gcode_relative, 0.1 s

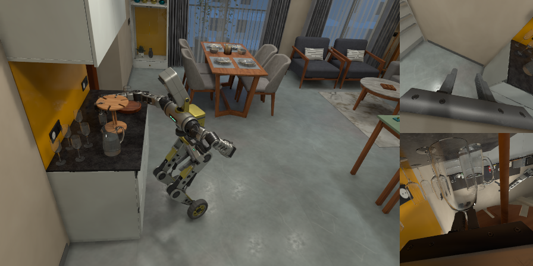R 497 -402 174, 33 94 1, -94 33 0, 7. L 397 551 337, 74 -20 -64, -25 -97 0, 42. Base. Camera 937 1363 1211, -51 -65 -57, -81 57 9

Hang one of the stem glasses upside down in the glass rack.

T1 G91 G1 X-0.4 Y-0.2 Z-1.3 A-0.3 B0.2 C0.0 S28.0
